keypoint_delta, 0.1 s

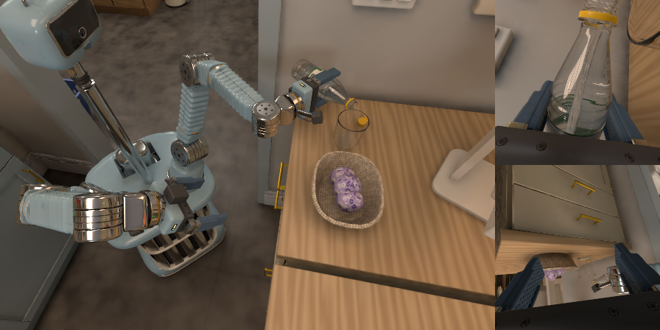R -102 538 263, 66 63 41, -53 0 85, 94. L 216 504 594, 83 0 56, 4 100 -5, 62. Camera 1542, -2 83 55, 100 3 0

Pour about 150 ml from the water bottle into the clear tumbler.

R500500500 L500499500498496501501505499
